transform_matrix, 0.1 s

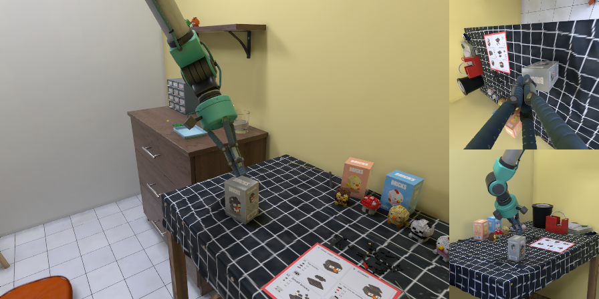R 582 445 143, 45 -38 -81, -89 -11 -44, 2. Camera 658 -194 464, -17 91 -37, 98 18 -1
matrix: -0.075 -0.891 0.448 0.582 -0.920 -0.112 -0.376 0.445 0.385 -0.440 -0.812 0.143; gripper: 0.002

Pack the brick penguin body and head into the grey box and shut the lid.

matrix: -0.075 -0.892 0.447 0.573 -0.920 -0.111 -0.375 0.453 0.384 -0.439 -0.812 0.190; gripper: 0.042
